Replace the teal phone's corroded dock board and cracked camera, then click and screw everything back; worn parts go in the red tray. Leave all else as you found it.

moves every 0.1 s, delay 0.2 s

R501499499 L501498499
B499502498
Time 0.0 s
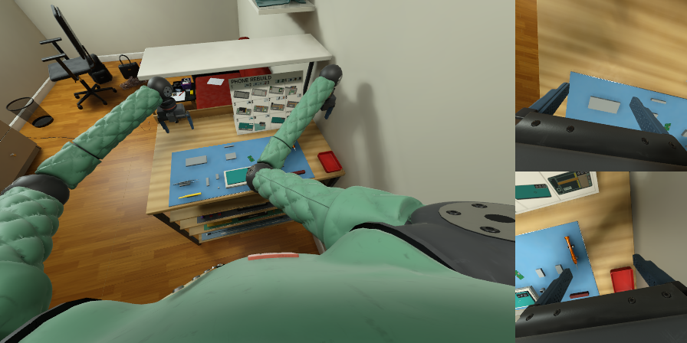C557 R575649430500600500597500524110e506642336 L404655417500600500597500524110e350610302

B498508494
B496516487
B494525480
B492532475
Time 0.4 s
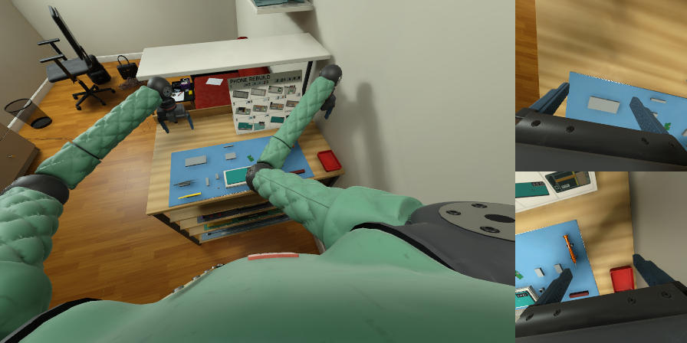C557 R574650430500600500597500524110e505642336 L403655417500600500597500524110e350610301

B491538470
B489545465
B488550461
B488553458
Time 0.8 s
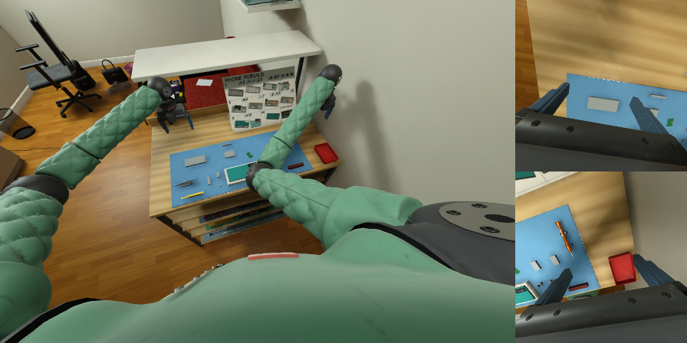C557 R575650430500600500597500524110e506642337 L403655417500600500597500524110e351610301

B488555456
B487557456
B487557456
B488555457
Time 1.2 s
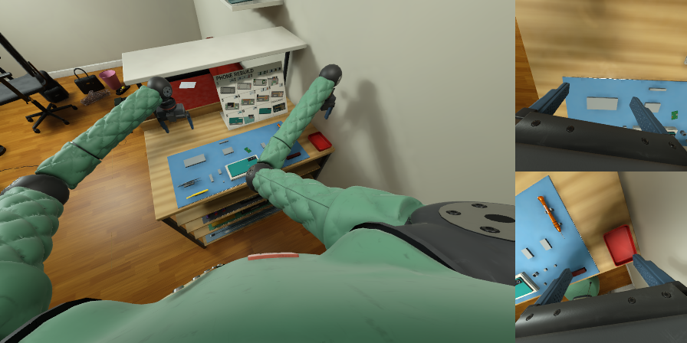C557 R575650430500600500597500524110e506642338 L403655417500600500597500524110e351610301

B488552459
B488549462
B490543466
B492536472
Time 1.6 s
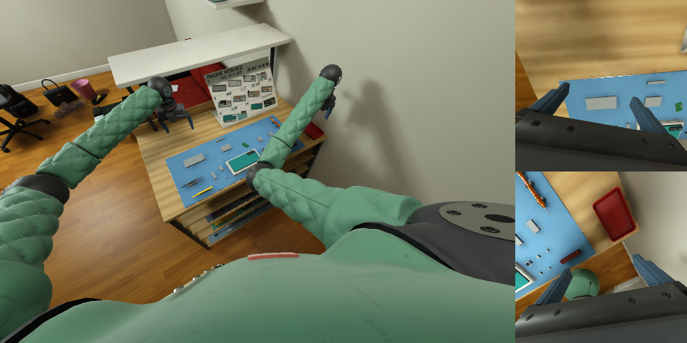C557 R575650430500600500597500524110e507642338 L404655417500600500597500524110e352610302

B493530477
B494523482
B496514489
hold
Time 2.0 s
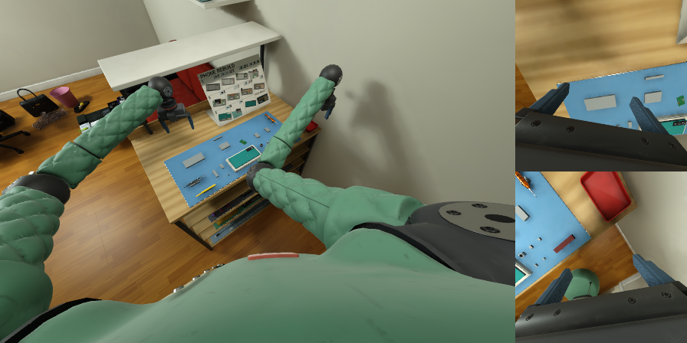C557 R576650431500600500597500524110e507642337 L404655417500600500597500524110e352610302

hold
hold
hold
hold
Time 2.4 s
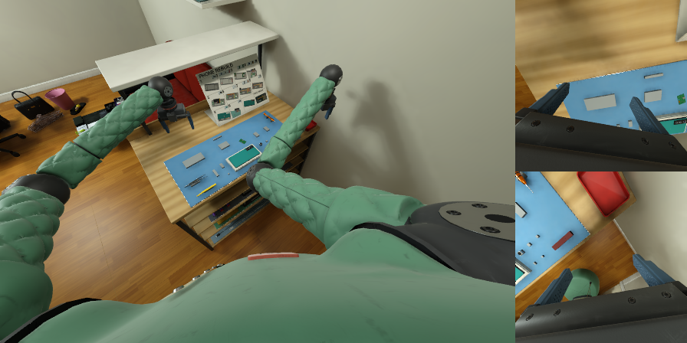C557 R576650431500600500597500524110e506642337 L404655417500600500597500524110e351610303

hold
hold
hold
hold
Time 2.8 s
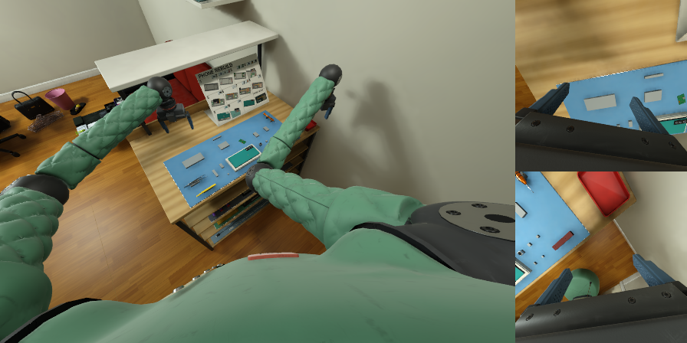C557 R575649430500600500597500524110e506642336 L404655417500600500597500524110e350610302

R497499504
R492499511 L501498499
R484498521
R476498529
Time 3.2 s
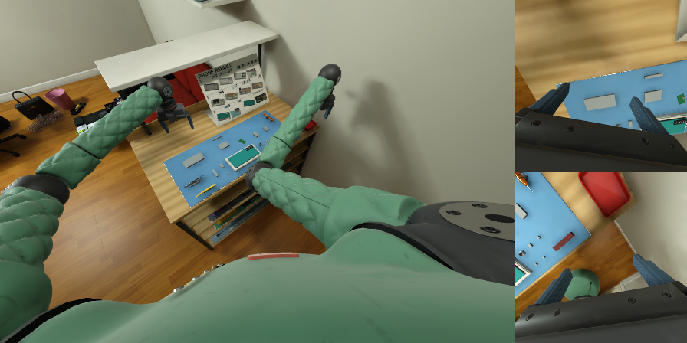C557 R573650432500600500597500524110e505642336 L404655417500600500597500524110e350610302

R469499534
R464499535502500501500
R460498531504500501500e499492508
R455498527504499501500e500497503
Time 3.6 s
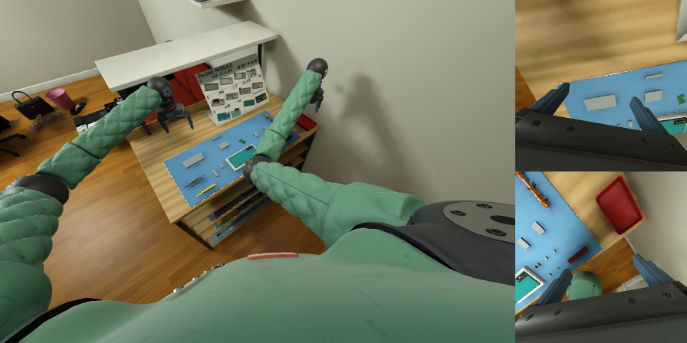C557 R562650445500600500597500524110e503636340 L404655417500600500597500524110e350610302

R453498519505499502500e503504498
R450496512506500502500e507512493
R450496500506500502500e510520487
R451495491505500502500e511522484
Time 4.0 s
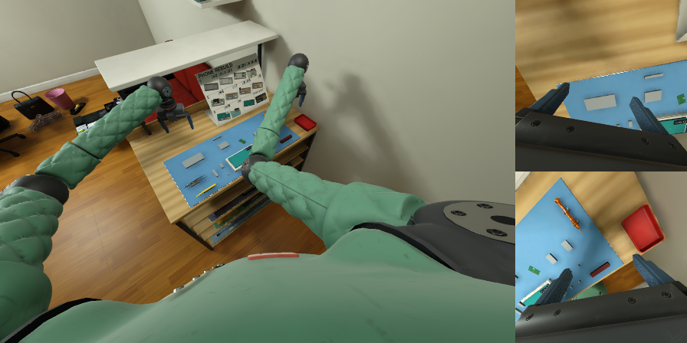C557 R542649455499600506597500525110e502635340 L404655417500600500597500524110e350610302

R452494483505500502500e512524481
R455492477505500502500e514525480
R457490471506500503500e516526479
R461487466506500503500e520526479
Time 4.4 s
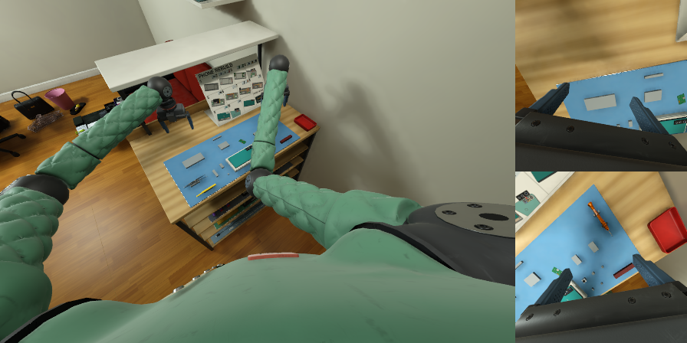C557 R520647451497599514597499525110e506645332 L404655417500600500597500524110e350610302

R467485463507500503500e521525479
R471484460508500503500e519523478
R478485463507499503500e514518481
R482486467506499503500e506513483
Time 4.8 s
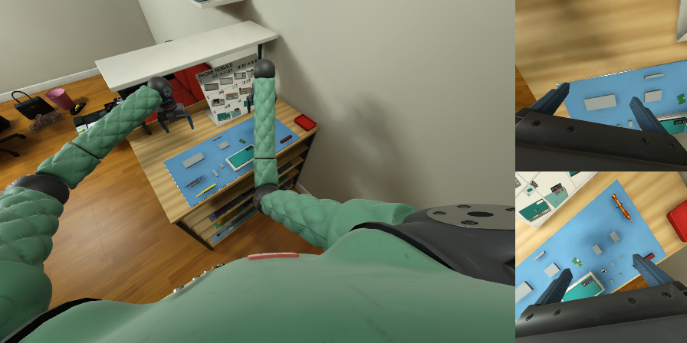C557 R504641438495597524597499524110e513657321 L404655417500600500597500524110e351610302

R488489475504500502500e507509489
R492492483503500501500e511506496
R496495490e508503500
R498497493501500501500
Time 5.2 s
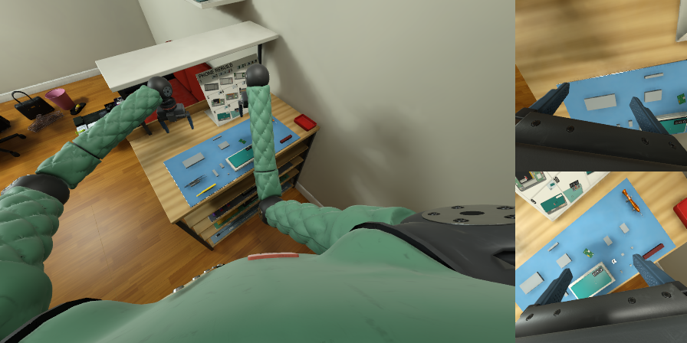C557 R496636426492595532597500524110e518665313 L404655417500600500597500524110e351610303

hold
R501498498
hold
hold
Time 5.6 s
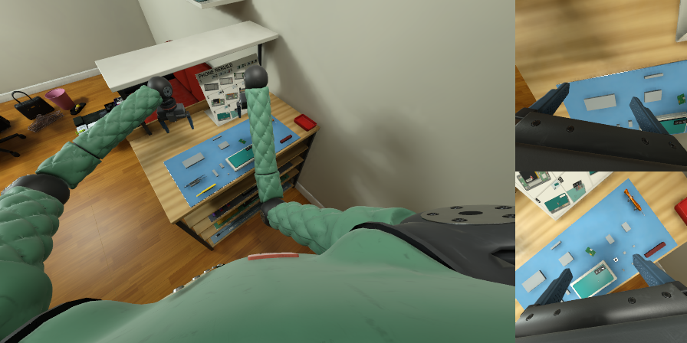C557 R495636423492594533597500524110e520666311 L404655417500600500597500524110e351610303

hold
hold
R502498499
R502497498e495497502
Re494497502
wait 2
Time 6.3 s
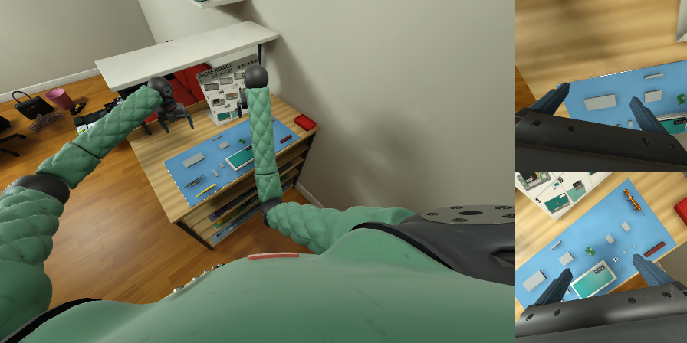C557 R495635423491594533597500524110e519666311 L404655417500600500597500524110e351610302

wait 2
R502498500501499500500
R503496502502499499500
R503493504504499499500
R503491506505499499500
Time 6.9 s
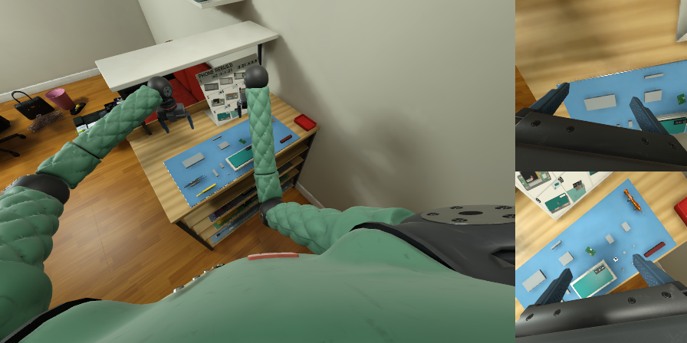C557 R495635423491594533597500525110e519666311 L404655417500600500597500524110e351610303

R504489507507498498500
R504487509508497497500
R504485510510496496500
R504482511512496495500
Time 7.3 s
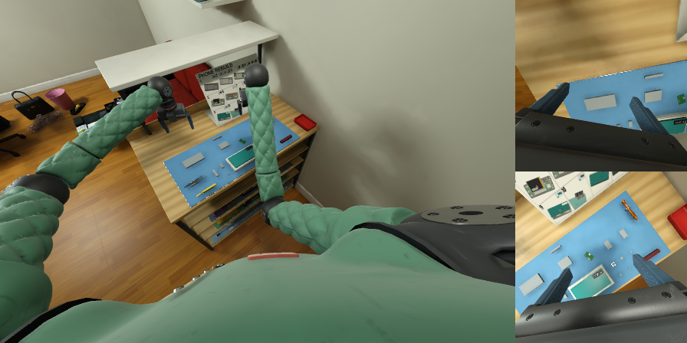C557 R496632426493591540596496527110e521666312 L404655417500600500597500524110e351610302

R504479512513495495500
R503475513514494495500
R503473513515494494500
R502471512516493493500
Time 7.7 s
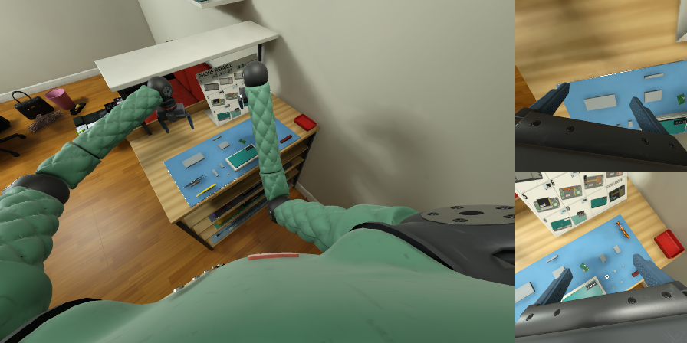C557 R497625431496584554594484531110e528666315 L404655417500600500597500524110e351610302

R501468511518492492500
R498465510519491491500e529498512
R496464508520491491500e531497513
R494462505521490490500
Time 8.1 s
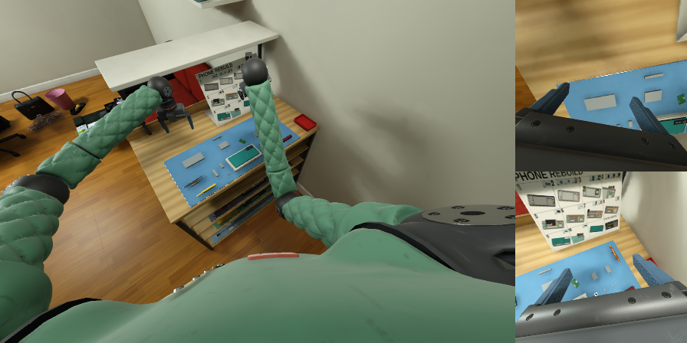C557 R497613437498569572588466535110e537666319 L404655417500600500597500524110e351610302

R492461502521489489500
R489458501523489489500
R486457499524488488500
R483455498526488488500e537490516
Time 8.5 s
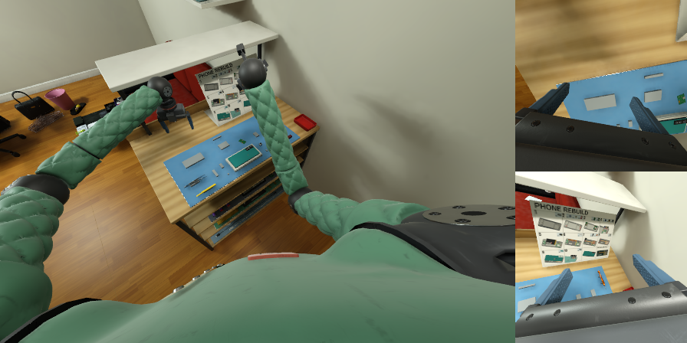C557 R494597439495545589575443533110e550665324 L404655417500600500597500524110e350610302

R482453498527488489500e536487518
R482455498526489491500e532485518
R481456496526489492500e530484518
R479456494526488491500e529482518
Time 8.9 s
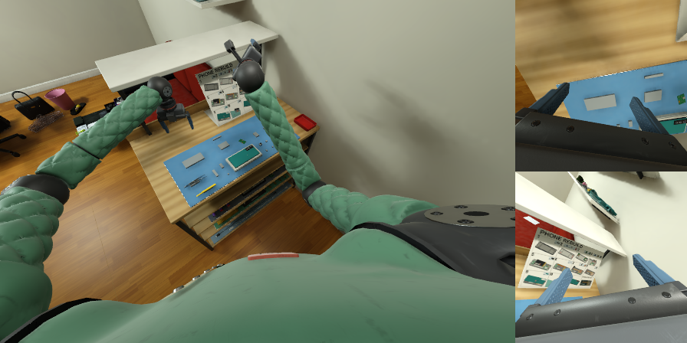C557 R486578439484511598558421519110e565661331 L404655417500600500597500524110e350610302

R478458491526488491500e527481519
R478462489526487492500e527480518
R478464486526486491500e527478518
R479470483524486491500e525477517
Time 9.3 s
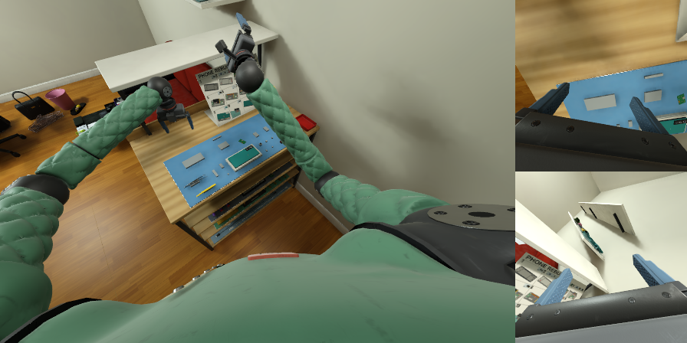C557 R477560437467478592546411495110e577654338 L403655417500600500597500524110e350610302

R479474479525486490500e526476517
R480480475524485489500e526476516
R481488474522484488500e525477515
R483494473522483487500e524476514
